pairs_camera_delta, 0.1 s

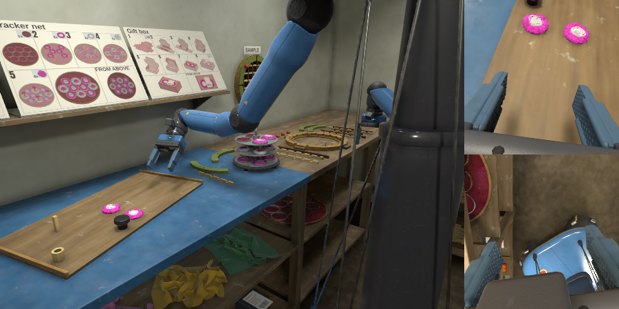R 601 -51 1407, 1 95 30, 91 12 -41, 94. L -250 40 1134, -27 81 -52, -93 -8 36, 73. Base. Camera 1233, -1 -95 -30

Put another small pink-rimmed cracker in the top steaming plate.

R: position x=+0 y=+0 z=+0 | L: position x=-18 y=+26 z=-42 rotation rx=-0.1 ry=-6.2 rz=-1.9 | base forward=+0 left=+0 turn_left=+0.0
